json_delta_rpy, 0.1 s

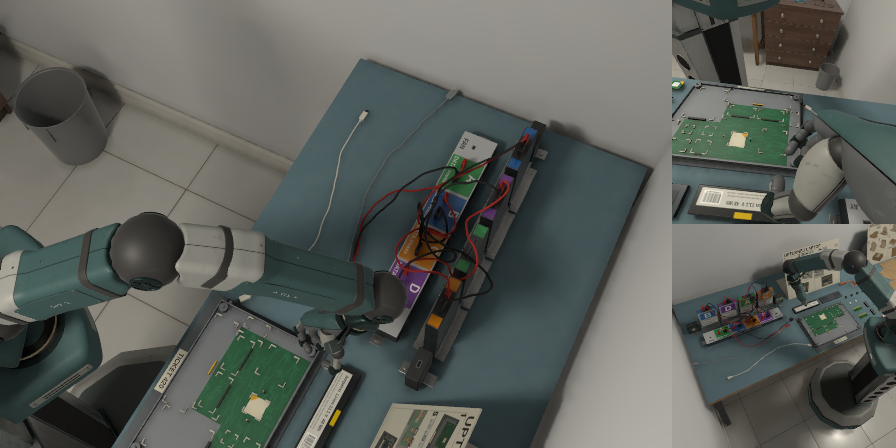R 422 -311 145, -43 -33 -84, -12 94 -31, 19, tips 17 23 107, 17 71 108, 6 44 74. Base. Camera 298 -690 1431, 21 40 -89, 80 -60 -7

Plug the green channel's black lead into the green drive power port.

{"arm": {"position": {"x": 12.9, "y": 4.9, "z": -12.4}, "rotation": {"roll": 1.8, "pitch": 0.4, "yaw": 3.4}, "grip": 0.19}}
